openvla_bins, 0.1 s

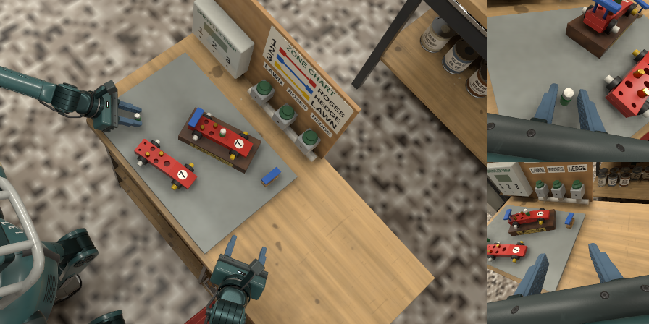R 10 194 1223, 20 -53 82, 93 37 1, 62. L -294 -124 1478, 70 17 69, 9 95 -31, 30. Base. Camera 1420, 12 -33 -94

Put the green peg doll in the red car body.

128 128 128 128 128 128 143 128 128 128 128 128 128 0 128 128 128
